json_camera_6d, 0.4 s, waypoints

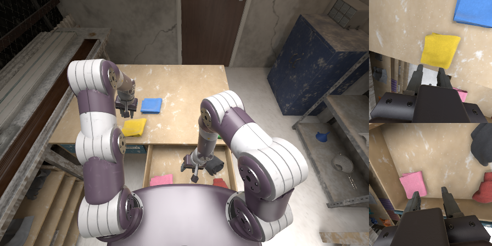R 18 234 804, -29 55 78, 96 16 24, 50. L -301 -45 836, -26 50 82, 96 14 22, 35. Base. Head 0 55. Camera 1650, 0 -57 -82
{"right": {"position": [0.018, 0.234, 0.804], "rotation": [-0.008, -0.819, 0.574, 0.956, 0.162, 0.243], "gripper": 0.050}, "left": {"position": [-0.301, -0.045, 0.836], "rotation": [0.008, -0.853, 0.521, 0.965, 0.143, 0.220], "gripper": 0.035}, "base": [0.000, 0.000, 0.000], "head": [-0.001, 0.961]}

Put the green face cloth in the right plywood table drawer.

{"right": {"position": [0.136, 0.121, 0.823], "rotation": [-0.002, -0.817, 0.577, 0.970, 0.140, 0.201], "gripper": 0.050}, "left": {"position": [-0.301, -0.045, 0.836], "rotation": [0.008, -0.853, 0.522, 0.965, 0.144, 0.221], "gripper": 0.035}, "base": [0.000, 0.000, 0.000], "head": [-0.003, 0.961]}
